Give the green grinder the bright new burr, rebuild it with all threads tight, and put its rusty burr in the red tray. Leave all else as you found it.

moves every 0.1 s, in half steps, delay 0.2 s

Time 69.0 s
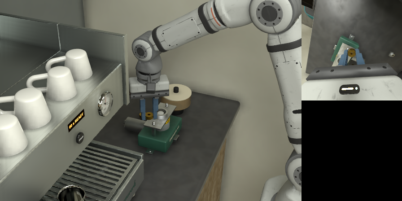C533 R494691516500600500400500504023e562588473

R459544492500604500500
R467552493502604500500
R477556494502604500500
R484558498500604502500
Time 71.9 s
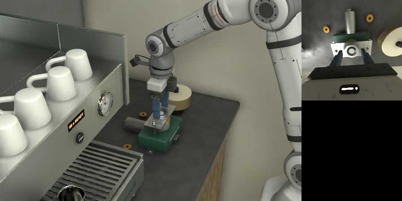C533 R506695530500600500540500592051e566588478

hold
hold
hold
R500476500
R500450498
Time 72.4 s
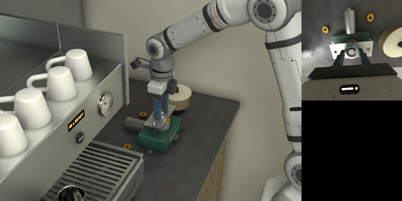C533 R506696530500600500540500592045e566588478

R511432496
R526436490
R545470483
R563516475
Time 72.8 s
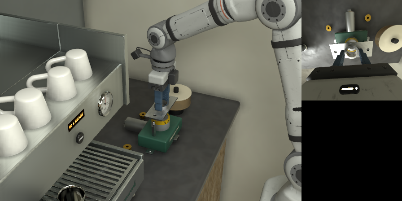C533 R508685529500600500540500592045e570586475

R573558471
R575584471
R567600474
R554604478
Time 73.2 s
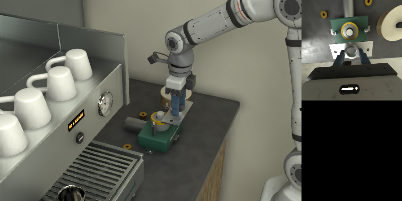C533 R521691524499600500540500592045e578583469

R534590487
R515566494
R504540499
R500520498500500500513
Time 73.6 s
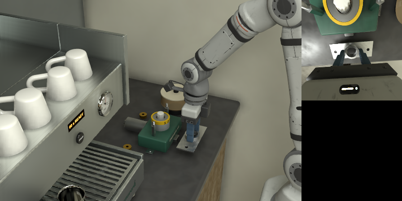C533 R531713520500600500540500592045e574585475

R500506500
hold
R500500500
hold
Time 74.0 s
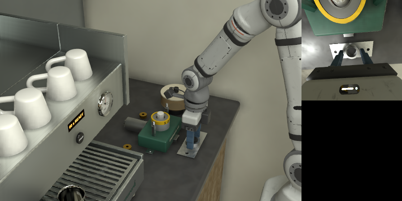C533 R531716520500600500540500592058e573586477

hold
R498476502500512500500
R491448503500528500510
R472422512500556500500
R448410520500580500500
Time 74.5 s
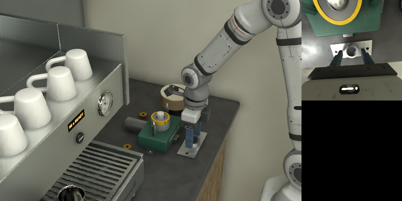C533 R531712520500600500546500589058e573585476

R429408527500594500500
R422418530500600500500
R427444529500600500500
R433478526500600500500
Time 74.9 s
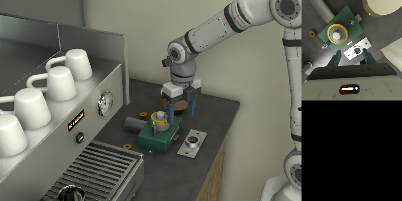C533 R517692525500600500592500539068e575584472

R453524519500598500500
R472558512500588500500
R489560504500556502500
R498544502500524502495
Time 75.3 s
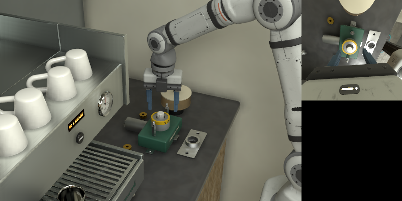C533 R507694530501600500595499470068e566588478

R502522500
R500510500
R500502498500500500495
hold
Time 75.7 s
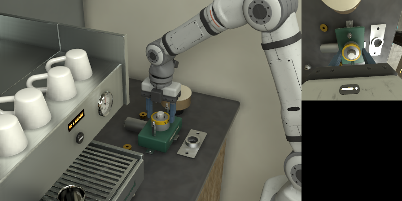C533 R506701530500600500592500460063e564589480

R500500500500500500495
R500500500
hold
hold
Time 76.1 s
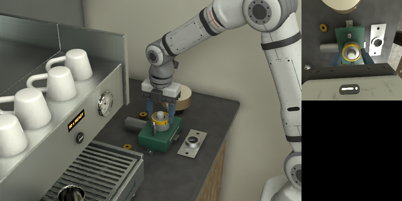C533 R506701530500600500591500460058e564589480

R500476500
R500448498
R501424492
R503416482
R507432457
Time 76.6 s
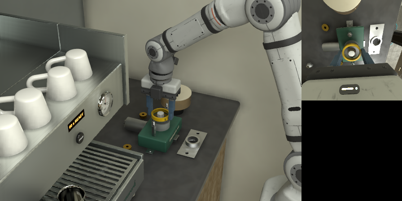C533 R506696530500600500592500460058e566588478

R509460429
R510502406
R512538397500500500500
R511570405
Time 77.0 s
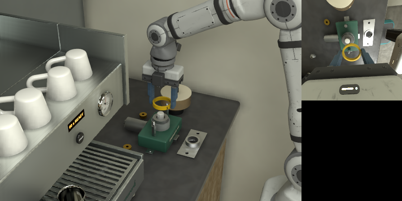C533 R507682518500600500592500460058e575583467

R510590421
R506608446
R503612466
R503594482
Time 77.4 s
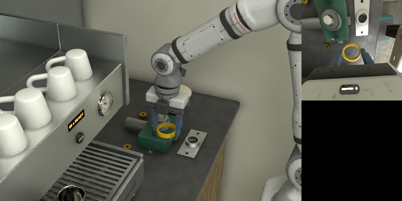C533 R510698499500600500591500460058e573583464

R501568492
R500540498
R500520500500500500510
hold
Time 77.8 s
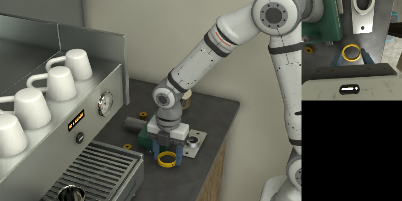C533 R510716496500600500591500460058e563587469

R502502500
hold
hold
hold
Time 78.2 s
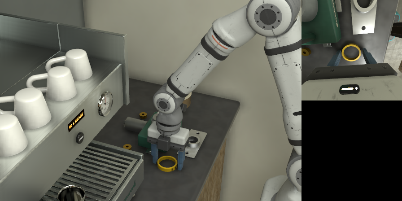C533 R510718496500600500591500460068e562587469

R500474502
R499444504
R499412518
R496396538
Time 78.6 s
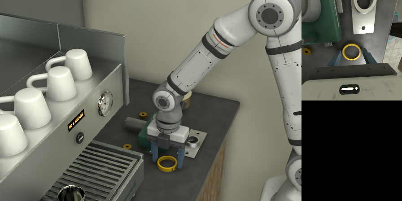C533 R510714496500600500591500460068e564587468

R492398564
R489412585
R488436603
R487462607
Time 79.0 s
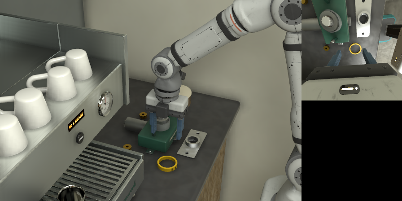C533 R509691508500600500591500460068e575583466

R490504592
R492544568
R494572538
R498582516
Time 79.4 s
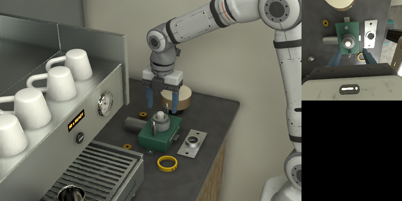C533 R507689526500600499591500460068e570585473

R500568502
R500546500502500500480
R500524498
R500510500
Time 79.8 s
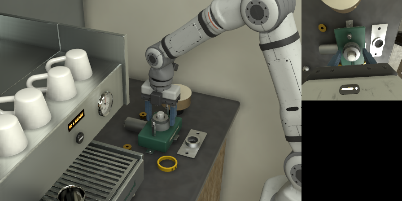C533 R506705530500600500591500460068e562590481

hold
hold
hold
hold
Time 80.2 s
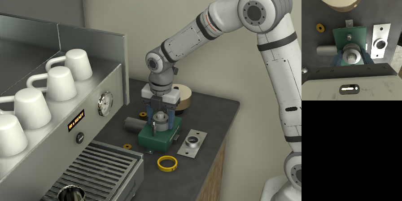C533 R506706530500600500591500460057e562591481

R502474500
R500446500
R500424498
R496418497
R480424499
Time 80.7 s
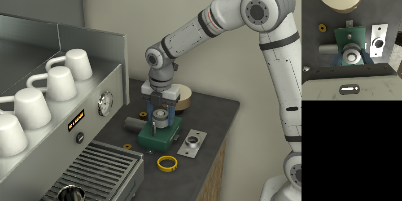C533 R506699530500600500591500460057e565588478

R460442496
R431488491
R409534488
R399568488
